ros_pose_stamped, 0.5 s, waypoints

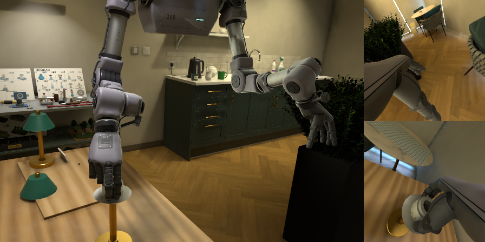R 461 -366 944, -1 -1 -100, 98 -22 -1, 58, tips 15 10 124, 24 82 125, 5 83 125, -11 40 66, -27 38 59. L 534 282 1017, 19 -4 -98, 8 -100 5, 96, tips 15 12 123, 26 -105 124, 5 -106 125, -16 -106 122, -40 -102 103. Base. Camera 1093 -501 1303, -86 43 -27, 43 90 5
right_pose: {position: {x: 0.4609, y: -0.3664, z: 0.9439}, orientation: {x: 0.780, y: 0.626, z: -0.008, w: 0.002}}
right_gripper: {position: 0.0576}
right_thumb: {thumb_x: 0.0150, thumb_y: 0.0102, thumb_z: 0.1244}
right_index: {index_x: 0.0237, index_y: 0.0824, index_z: 0.1252}
right_middle: {middle_x: 0.0050, middle_y: 0.0832, middle_z: 0.1254}
right_ring: {ring_x: -0.0113, ring_y: 0.0398, ring_z: 0.0658}
right_little: {little_x: -0.0270, little_y: 0.0376, little_z: 0.0591}
left_pose: {position: {x: 0.5342, y: 0.2822, z: 1.0165}, orientation: {x: 0.994, y: 0.044, z: 0.093, w: 0.023}}
left_gripper: {position: 0.0960}
left_thumb: {thumb_x: 0.0150, thumb_y: 0.0120, thumb_z: 0.1231}
left_index: {index_x: 0.0259, index_y: -0.1054, index_z: 0.1244}
left_middle: {middle_x: 0.0050, middle_y: -0.1062, middle_z: 0.1253}
left_ring: {ring_x: -0.0161, ring_y: -0.1064, ring_z: 0.1217}
left_little: {little_x: -0.0397, little_y: -0.1020, little_z: 0.1032}
base: {forward: 0.0000, left: 0.0000, turn_left: 0.000}

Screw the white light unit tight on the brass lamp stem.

right_pose: {position: {x: 0.4590, y: -0.3665, z: 0.9448}, orientation: {x: 0.389, y: 0.921, z: -0.003, w: 0.001}}
right_gripper: {position: 0.0581}
right_thumb: {thumb_x: 0.0151, thumb_y: 0.0103, thumb_z: 0.1244}
right_index: {index_x: 0.0233, index_y: 0.0826, index_z: 0.1252}
right_middle: {middle_x: 0.0050, middle_y: 0.0833, middle_z: 0.1254}
right_ring: {ring_x: -0.0115, ring_y: 0.0397, ring_z: 0.0659}
right_little: {little_x: -0.0273, little_y: 0.0375, little_z: 0.0592}
left_pose: {position: {x: 0.5347, y: 0.2817, z: 1.0166}, orientation: {x: 0.994, y: 0.044, z: 0.093, w: 0.023}}
base: {forward: 0.0000, left: 0.0002, turn_left: 0.000}
